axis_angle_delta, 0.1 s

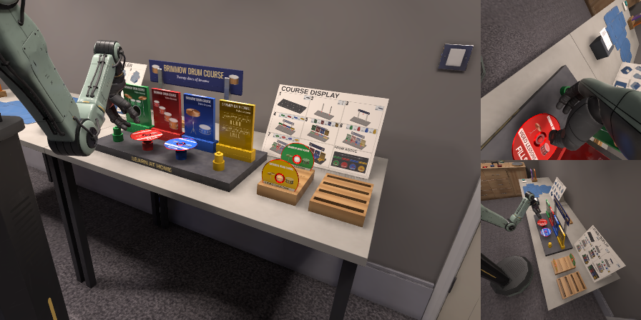R 614 -48 125, 6 -55 -83, 47 75 -46, 48, tips 19 22 148, 30 90 150, 8 90 150, -13 49 80. Base. Camera -493 -425 485, 91 -4 -41, -2 -100 4

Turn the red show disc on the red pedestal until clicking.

position: -0.5 -2.8 0.3; rotation: 0.89 -0.09 -0.45 16.1; gripper: 4.8; thumb: 0.0 0.0 0.0; index: 0.0 0.0 0.0; middle: 0.0 -0.1 0.0; ring: 0.0 0.0 -0.1
base: 0.0 0.0 0.0
